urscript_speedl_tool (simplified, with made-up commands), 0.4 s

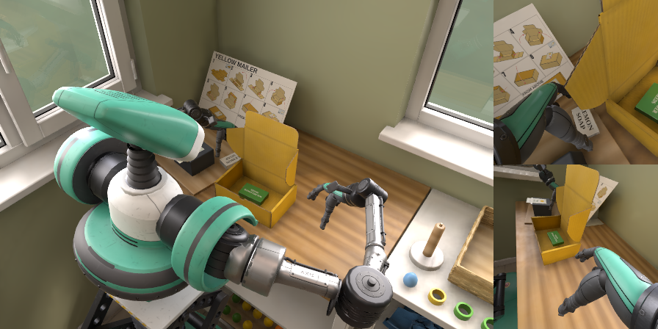R 207 948 832, -42 90 -7, -16 0 99, 96, tips 15 -12 123, 24 105 124, 7 106 125, -10 40 66, -22 39 60. L -69 1004 1195, 17 96 -22, -82 1 -58, 96, tips 15 12 123, 24 -104 125, 6 -105 125, -10 -40 66, -22 -39 59. Base. Camera 1886, -1 67 74, 100 1 0

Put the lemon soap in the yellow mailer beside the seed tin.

right: speedl(in_tool([0.000, 0.000, 0.000, 0.00, 0.00, 0.00]), a=5)
right: rq_move(0)
right: set_thumb([0.000, 0.000, 0.000])
right: set_index([0.000, 0.000, 0.000])
right: set_middle([0.000, 0.000, 0.000])
right: set_ring([0.000, 0.000, 0.000])
right: set_little([0.000, 0.000, 0.000])
left: speedl(in_tool([-0.030, -0.004, 0.103, -0.01, 0.02, -0.01]), a=5)
left: rq_move(15)
left: set_thumb([0.000, -0.025, 0.001])
left: set_index([0.000, 0.017, 0.001])
left: set_middle([0.000, 0.013, 0.000])
left: set_ring([0.000, 0.000, 0.000])
left: set_little([0.000, 0.000, 0.000])
set_base([0.000, 0.000, 0.000])
